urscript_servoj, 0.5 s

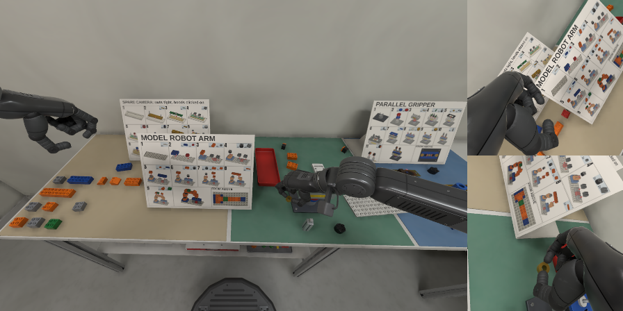R joints 62 69 -76 130 66 -50 14, 358 -181 981, 0 0 -100, 66 75 0, 6, tips 18 32 107, 19 60 108, 6 45 64, -10 42 58, -22 41 52. L joints 88 87 -57 114 103 -80 1, 368 363 1214, 0 0 -100, -86 51 0, 15, tips 17 -26 107, 17 -68 108, 6 -43 74, -10 -40 66, -22 -39 59. Torso joints 375. Base. Head 0 45. Camera 72 1 1470, 71 0 -71, 0 -100 0
servoj([1.0848, 1.2062, -1.3269, 2.2659, 1.1500, -0.8793, 0.2530]) # right
rq_move(239) # right
set_thumb([0.018, 0.032, 0.107]) # right
set_index([0.019, 0.060, 0.108]) # right
set_middle([0.006, 0.045, 0.064]) # right
set_ring([-0.010, 0.042, 0.058]) # right
set_little([-0.022, 0.041, 0.052]) # right
servoj([1.5284, 1.5115, -0.9955, 1.9979, 1.7991, -1.4036, 0.0109]) # left
rq_move(215) # left
set_thumb([0.017, -0.026, 0.107]) # left
set_index([0.017, -0.068, 0.108]) # left
set_middle([0.006, -0.043, 0.074]) # left
set_ring([-0.010, -0.040, 0.066]) # left
set_little([-0.022, -0.039, 0.059]) # left
set_torso([0.375])
set_base([0.000, 0.000, 0.0000])
set_head([0.0009, 0.7844])

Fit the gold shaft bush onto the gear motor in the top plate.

servoj([1.1096, 1.4550, -1.2497, 2.0906, 1.5947, -0.8416, -0.2207]) # right
rq_move(255) # right
set_thumb([0.018, 0.034, 0.105]) # right
set_index([0.019, 0.056, 0.106]) # right
set_ring([-0.011, 0.042, 0.058]) # right
set_little([-0.021, 0.040, 0.053]) # right
servoj([1.5285, 1.5103, -0.9955, 1.9976, 1.7978, -1.4045, 0.0112]) # left
rq_move(214) # left
set_thumb([0.017, -0.025, 0.107]) # left
set_middle([0.007, -0.044, 0.073]) # left
set_base([0.000, 0.000, -0.0006])
set_head([-0.0004, 0.7844])
